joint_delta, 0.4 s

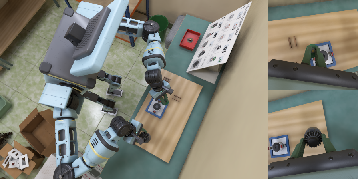R joints 121 72 -81 132 -111 86 -107, 483 -329 117, 47 -8 -88, -23 -97 -3, 50. L joints 114 6 -79 89 -120 76 42, 568 -104 93, 41 -33 -85, -64 -77 -1, 13. Torso joints 331. Base. Camera 530 -347 1025, -16 28 -95, 97 22 -10

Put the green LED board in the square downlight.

R500500500500500501500490 L481478484533491488493487 B500500500
